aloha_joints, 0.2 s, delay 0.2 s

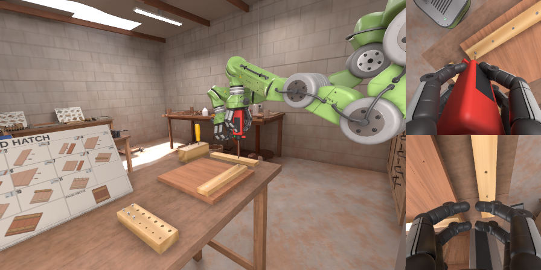R joints 2 51 39 6 129 143 -125, 623 -198 122, -26 10 -96, -37 -93 1, 7, tips 18 -12 131, 18 11 131, -18 10 131, -18 -11 131. L joints -30 23 79 14 115 156 6, 522 -71 210, -2 -3 -100, 75 66 -3, 18, tips 21 16 144, 18 -18 145, -18 -16 145, -18 17 145. Torso joints 680. Base. Camera 288 699 364, 46 -86 -21, -89 -46 -6
[-0.532, 0.401, 1.383, 0.240, 2.009, 2.725, 0.096, 0.14, 0.021, 0.016, 0.144, 0.018, -0.018, 0.145, -0.018, -0.016, 0.145, -0.018, 0.017, 0.145, 0.041, 0.885, 0.677, 0.098, 2.255, 2.495, -2.190, 0.05, 0.018, -0.012, 0.131, 0.018, 0.011, 0.131, -0.018, 0.010, 0.131, -0.018, -0.011, 0.131, 0.680, 0.000, 0.000, 0.000]

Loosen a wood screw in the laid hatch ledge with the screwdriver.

[-0.530, 0.396, 1.367, 0.274, 1.979, 2.757, 0.196, 0.02, 0.019, -0.014, 0.128, 0.018, 0.026, 0.116, -0.018, 0.026, 0.117, -0.019, -0.024, 0.118, 0.090, 1.152, 0.232, 0.205, 2.421, 2.668, -1.892, 0.00, 0.018, -0.006, 0.131, 0.018, 0.005, 0.131, -0.018, 0.005, 0.131, -0.018, -0.004, 0.131, 0.682, 0.000, 0.000, 0.000]
